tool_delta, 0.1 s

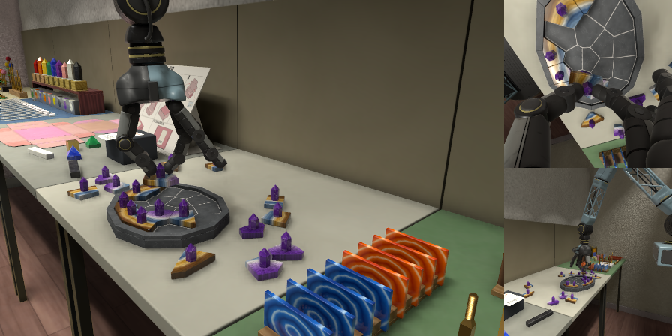R -167 201 693, 5 100 2, 95 -5 30, 10, tips 0 -18 175, 30 99 174, 0 15 178, -30 106 172. Base. Camera 1171, 0 29 96, 100 -1 0

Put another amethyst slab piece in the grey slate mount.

R543468504500500501490t500513495i500496501m500480491r500502498 B500500500
